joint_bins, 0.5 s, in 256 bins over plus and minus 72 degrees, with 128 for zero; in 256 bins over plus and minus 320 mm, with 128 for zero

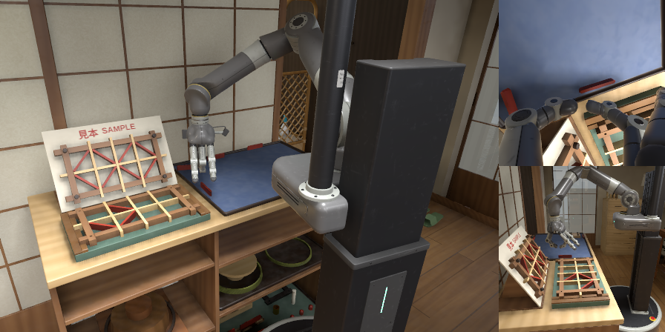R joints 12 57 57 102 -70 66 -121, 522 270 878, -8 2 -100, -98 19 8, 13, tips 0 -19 157, 30 125 157, 0 17 161, -30 122 159. Torso joints 778. Base. Camera -650 575 1432, 84 -36 -41, -38 -93 3

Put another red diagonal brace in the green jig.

113 146 117 75 129 151 81 22 128 128 128 128 128 128 128 128 128 128 128 128 128 128 128 128
